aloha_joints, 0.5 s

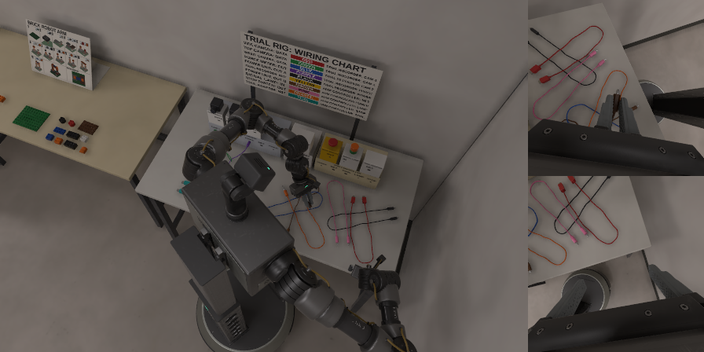R joints 38 68 -59 131 -65 -35 111, 391 -343 208, 33 16 -93, 42 -91 0, 110. L joints 68 27 -89 112 -58 -14 70, 417 30 219, -4 -50 -87, -100 8 0, 12. Torso joints 926. Base. Camera -194 -463 1874, 29 38 -88, 79 -62 -1
[1.185, 0.471, -1.560, 1.947, -1.011, -0.241, 1.217, 0.11, 0.665, 1.178, -1.031, 2.287, -1.141, -0.615, 1.943, 1.00, 0.926, 0.000, 0.000, 0.000]

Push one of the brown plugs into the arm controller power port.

[1.133, 0.524, -1.553, 1.949, -0.942, -0.438, 1.470, 0.00, 0.666, 1.178, -1.031, 2.287, -1.143, -0.615, 1.945, 1.00, 0.926, 0.000, 0.000, -0.001]
